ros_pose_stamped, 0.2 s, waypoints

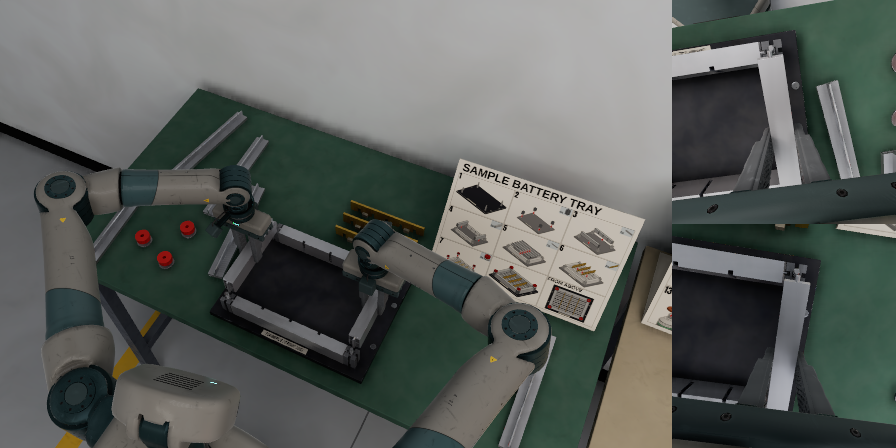R 592 -46 96, 0 0 -100, 0 -100 0, 28. L 593 283 96, -1 0 -100, 0 100 0, 28. Base. Camera -84 -341 1455, 51 28 -81, 45 -89 -3
right_pose: {position: {x: 0.5922, y: -0.0456, z: 0.0963}, orientation: {x: 1.000, y: -0.001, z: -0.002, w: 0.001}}
right_gripper: {position: 0.0277}
left_pose: {position: {x: 0.5925, y: 0.2826, z: 0.0962}, orientation: {x: -0.001, y: -1.000, z: 0.001, w: 0.004}}
left_gripper: {position: 0.0277}
base: {forward: 0.0000, left: 0.0000, turn_left: 0.000}

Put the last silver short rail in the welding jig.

right_pose: {position: {x: 0.5921, y: -0.0452, z: 0.0922}, orientation: {x: 1.000, y: -0.001, z: -0.008, w: 0.001}}
right_gripper: {position: 0.0184}
left_pose: {position: {x: 0.5923, y: 0.2821, z: 0.0919}, orientation: {x: -0.001, y: -1.000, z: -0.001, w: 0.015}}
left_gripper: {position: 0.0179}
base: {forward: -0.0008, left: 0.0000, turn_left: 0.000}
